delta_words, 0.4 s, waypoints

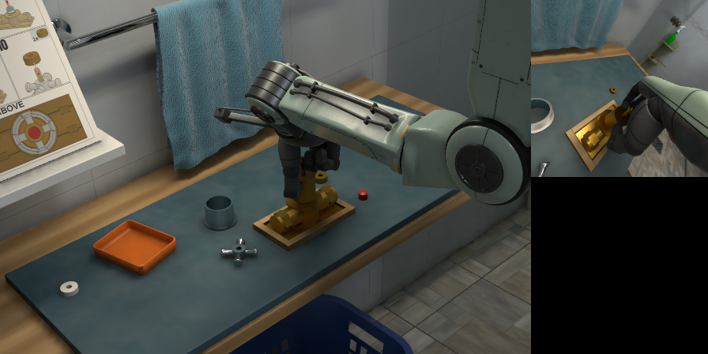R 26 726 1129, 0 100 -1, 45 0 89, 19, tips 22 29 129, 23 81 130, 8 53 78, -13 50 70. Camera 814, -3 53 85, 100 6 0

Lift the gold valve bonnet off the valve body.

R away 3 ccw 28 close 15t501514495i502486494m500501499r500501498
